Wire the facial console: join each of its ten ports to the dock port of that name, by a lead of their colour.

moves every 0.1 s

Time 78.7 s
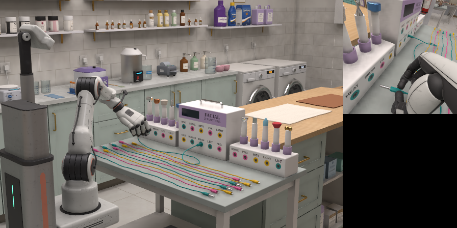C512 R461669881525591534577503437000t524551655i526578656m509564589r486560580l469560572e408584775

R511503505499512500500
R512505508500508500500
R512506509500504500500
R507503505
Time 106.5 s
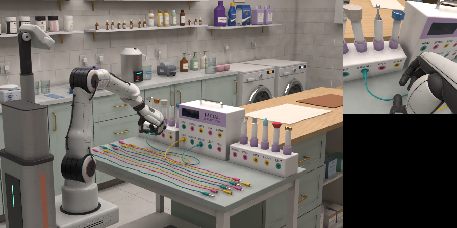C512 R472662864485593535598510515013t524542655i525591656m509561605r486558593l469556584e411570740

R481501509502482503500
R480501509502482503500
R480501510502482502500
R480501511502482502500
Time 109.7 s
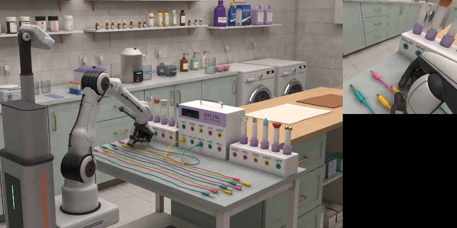C512 R447680877461591516539501592004t525548655i525585657m509561605r486557594l470556585e420575754

R502501504
R501502502t500503500i500497500
R501503501t500505500i501494500
R501503500
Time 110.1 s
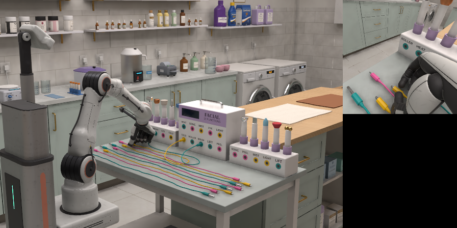C512 R448681879461591516540501592002t525549655i525584657m509561605r486557594l470556585e421576756

Rt500499500i501494500
Rt500501499i500497498r500500499l500500499
Rt500505498i501494497m500500497r500501496l500500497
Rt500507497i501494496m500499495r500500496l501500496
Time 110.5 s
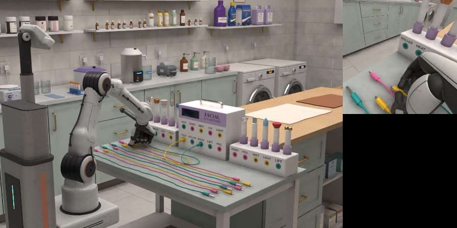C512 R448682879461591517540500592000t525551654i526579657m509561604r486557592l469556584e421576756

Rt500507498r500500496l501501496
Rt501507498i501494497m500500495r500500496l501501496
Rt501508497i501493496m500500495r500500496l501501497
Ri501492496m500500496r500501496l500501497
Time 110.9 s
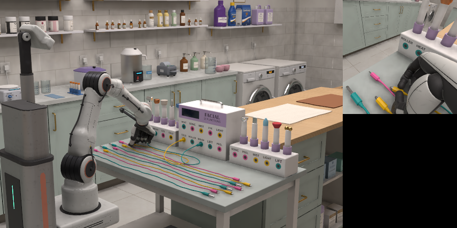C512 R448682879461591517540500592000t524552654i526579656m509561597r486557587l470557578e421576756

Rt501509497m500500496r500501496l500501497
Rm500500496r500501496l500501497
hold
Rt501509496m500501497r499501497l500501497
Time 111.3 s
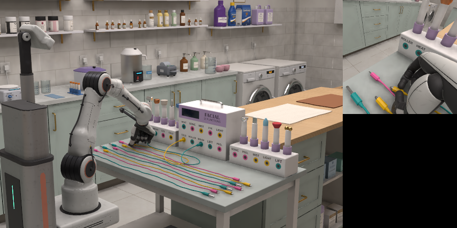C512 R448681879461591517540500592000t524552654i526579657m510561593r486558582l469558575e421576756

R500499499
R500493498
R501486497i502491495m500502498r500502499
R503479495501503500500t501506498i501494497r500502499
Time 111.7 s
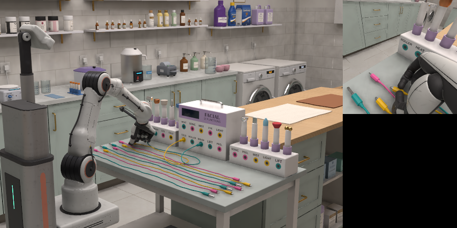C512 R448680879461591517540500592000t524552654i526579657m510562591r486559580l469559573e420575755

R504476492501508500500t501504499i501496498r500502499
R505479490500512500500i501495498
R506486488499515500500t501505498
R506492488499517500500t501506497i501494497
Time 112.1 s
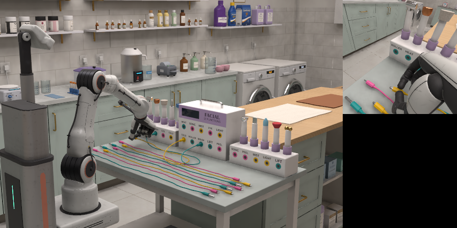C512 R450671876463590522552500586000t524552655i526579657m509564589r486561579l469559572e416572747

R505495488500518500500t502507497i501493496
R504497489500516500500t502508497i502492496
R504498490500514500500t502509496i502491495
R504498491500514500500
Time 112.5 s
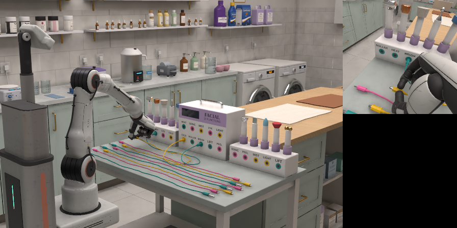C512 R453670871470590531573501568000t524552655i527579657m509564589r486561579l469559572e411570740

R504498492500513499500
R504499492499513499500
R504499492499513500500
R505499492499514500500
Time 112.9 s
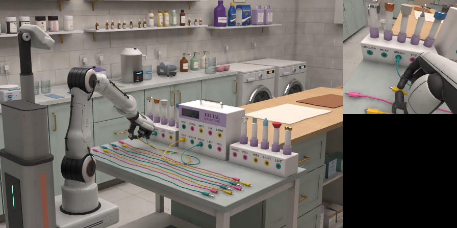C512 R455669869476590536584501554000t524552655i527579657m509564589r486561579l469559572e409569737

R506499492500515500500
R507498492500516500500
R508498491499517500500
R509498492499518500500
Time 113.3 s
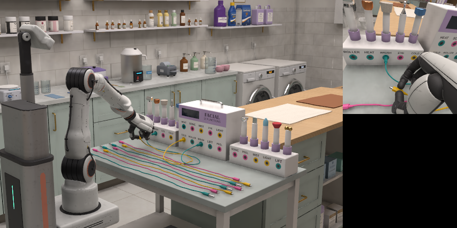C512 R459669865486590541595501530000t524552655i527578657m509564589r486561579l469559572e408569735

R511499493500519500500
R511499494500519500500
R511499495499519500500
R512499496499519500500
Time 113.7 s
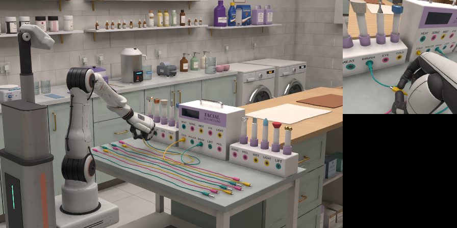C512 R464668863498590543600502502000t524552655i527578657m509564589r486561579l469559572e408570738

R513500496499519500500
R513499497500518500500
R513499497500518500500
R515499498499519501500
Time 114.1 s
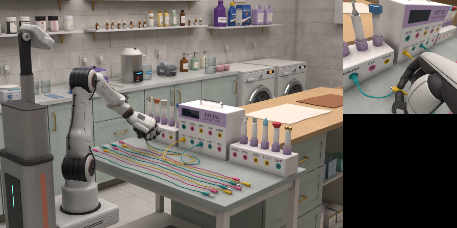C512 R471668861509590542597502475000t524552655i527578657m509564589r486561579l469559572e409571745

R515499499499519501500
R515499499499519500500
R516499499500518500500
R516500500500517500500
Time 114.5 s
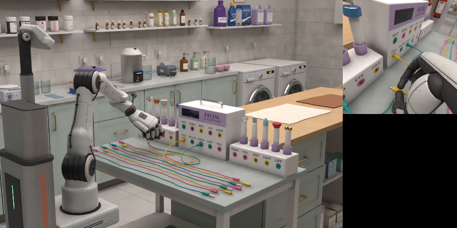C512 R478667861520590538586502449000t524552655i527578657m509564589r486561579l469559572e411574755

R517502502500517500500
R519504506500515500500
R521505509500512500500
R519506510500507500500
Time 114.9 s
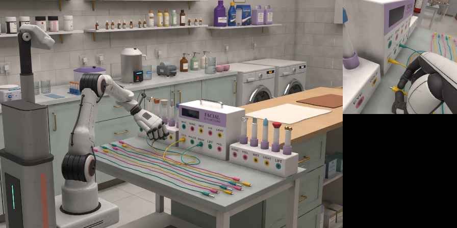C512 R486669863528591532572503431000t524552655i527578657m509564589r486561579l469559572e415580767

R514506510500503500500
R508503506
hold
Rt502507497i501492496
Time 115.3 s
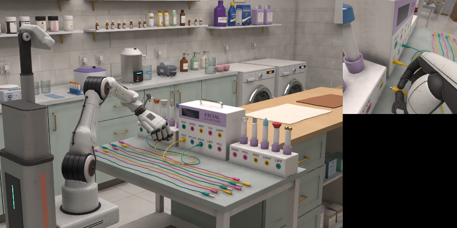C512 R491671867528591531570503429000t524552655i527578657m509564589r486561579l469559572e418583772

Rt501505498i500495497
Rt501504499i500496498
R500499499t501504498m500500501
R502500503498500502500
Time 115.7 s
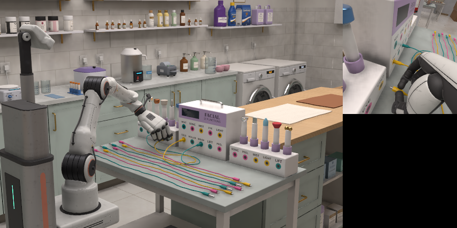C512 R490671866529591531570503429000t524552655i526579657m510564589r486561579l469559572e418583772

R505501507496500504500r500500501
R507501508497500503500
R507499506t501505498i501495497r499500500
R506498503m500500499
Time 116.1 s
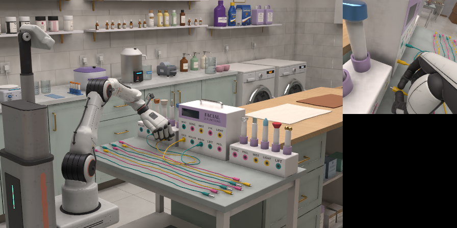C512 R493672870525593528570502429000t524552655i526579657m509564590r486561580l469559572e420587776

R505499502t501504498m499500500
R504499502i501496498
R503498502m500500501
R503498503
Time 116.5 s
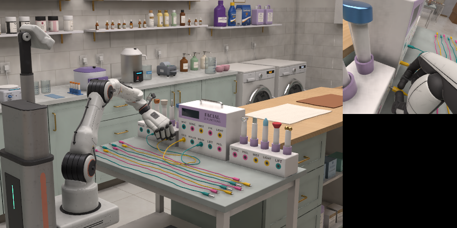C512 R494672871525593528570502429000t524552655i526579657m509564590r485561580l469559572e421588778

R504499503
R504499502t501505498i501495497
Rt501506498i501494497m500500499
Rt501507497i501493496
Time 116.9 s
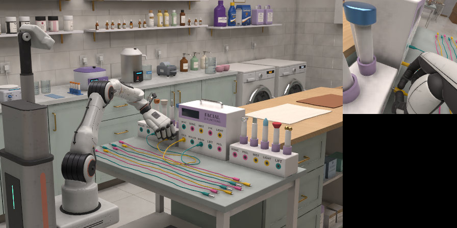C512 R495672872525593528570502429000t524552655i526579657m509564590r485561580l469559572e421589779

R500499500t501508497i501492496r500501499
Rt502509496i502491495
R501498500t503515493i503485492m500500501r500500501
R502498500t503518491i504482490r500500501
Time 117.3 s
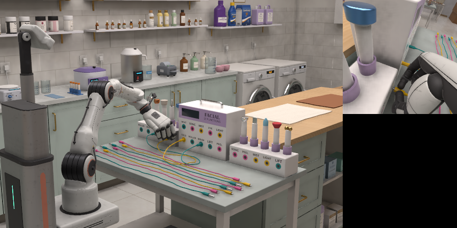C512 R495672872525593528570502429000t524552655i526579657m509564589r485561580l469559572e421589779

R503498502t503519491i504482489r500500499
R505498503i504482489m500500499
R505498503
hold
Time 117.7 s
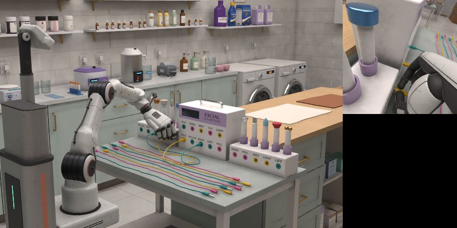C512 R496672873525593528570502429000t522553655i526578657m509564589r486561580l469559572e422590779

hold
hold
R501498500t502510496i502490495
R499498498t501500500i500499500
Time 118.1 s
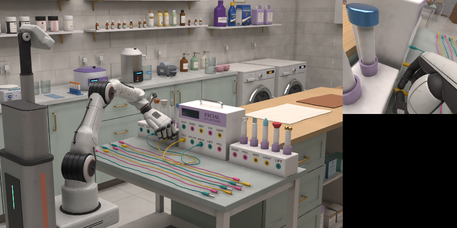C512 R496672873525593528570502429000t522553655i526579657m509564589r486561580l469559572e422590779

Rt500499500i500501500
Rt500498500i500502500
Rt500498500i500503500
R499500498t500497500i500503500
R493499492t501492499i499508499m500499506r500499502l500500503
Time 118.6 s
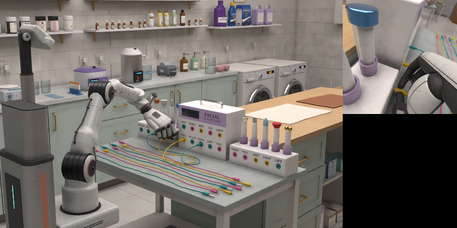C512 R496672873525593528570502429001t522550655i526581658m509564589r486561580l469559572e422589779

R486498486t502505500i500496499m499498517r500496514l501497512
R486497486500500500500
R490498489t501507500i501495500m500500509l501498508
R496499494t501505500i501495500m500501502
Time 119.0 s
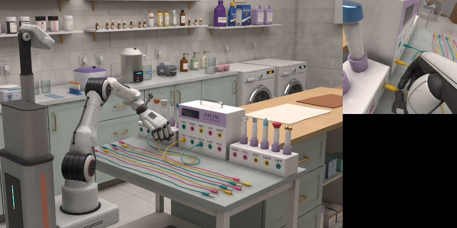C512 R491671868525593528570502429000t524554655i526580657m509561605r486557593l470556584e419585774

Rt500504500i500495500
Ri500495500
Rt500500499i500499499
Rt500502498i501496498m500500499r500500499l501500499
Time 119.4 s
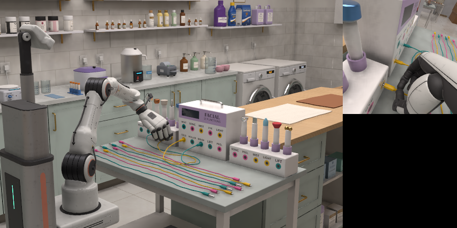C512 R491671867525593528570502429000t524557655i526576658m509562605r486557594l470555585e419585774

Rt501505497i502493496m500500496r500501496l501501497
R502498501t501509496i502491495m500500495r500500496l501501496
R504497503t500504499i500496498m500500495r500500496l501501496
R506497504t500501500i500499500m500500495r500500496l501501496
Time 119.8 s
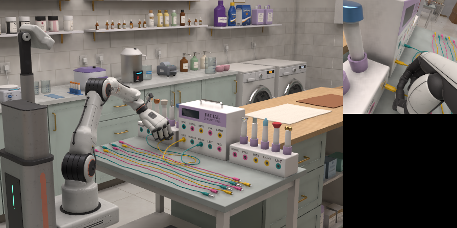C512 R491671868525593528570502429000t525558654i527574656m509562601r486557590l470556581e419586775

R506498504m500500496r500501496
R508498506t501502499i501498499m500501497l500501497
R510498507t501506497i501494497m500501498r500502498
R509498506t501508496i501491496m500501497r500501497l500501497
